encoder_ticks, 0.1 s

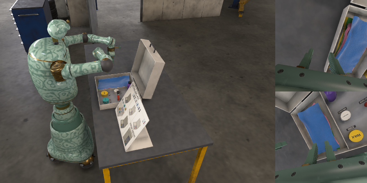R joints 107 19 -101 118 -130 85 -80, 423 7 210, 30 19 -93, -34 -90 -29, 22. L joints 81 42 -75 94 117 -117 84, 519 229 160, 1 0 -100, -8 -100 -1, 45. Torso joints 332. Base. Camera 161 -1506 1160, 27 74 -61, 94 -33 1
3261,2268,904,3386,571,3011,1138,22,2970,2523,1199,3114,3376,720,3007,45,332,0,0,2048

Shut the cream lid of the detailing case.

3285,2295,934,3385,539,3029,1185,25,2957,2628,1208,3210,3400,720,3001,49,333,0,0,2048
